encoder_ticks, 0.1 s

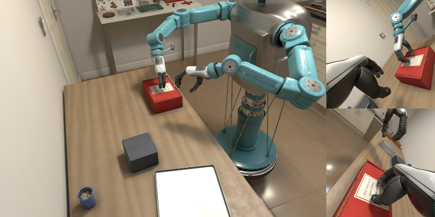R joints 96 14 -92 59 110 -55 -36, 602 -4 97, 0 0 -100, 27 96 0, 34, tips 15 22 125, 21 71 125, 4 71 125. L joints 64 60 -49 116 64 -46 17, 560 197 185, 35 -25 -90, -74 52 -43, 42, tips 15 -18 124, 21 -75 125, 4 -75 125. Torso joints 282. Base. Camera 914 1007 769, -23 -75 -62, -94 33 -6
3143,2207,1004,2721,3299,1417,1636,34,15,22,125,21,71,125,4,71,125,2780,2735,1494,3365,2775,1530,2242,42,15,-18,124,21,-75,125,4,-75,125,282,0,0,2048

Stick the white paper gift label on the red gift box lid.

3141,2260,980,2852,3261,1463,1718,34,15,22,125,21,71,125,4,72,125,2781,2735,1493,3360,2784,1527,2236,42,15,-18,124,21,-75,125,4,-75,125,282,0,0,2048
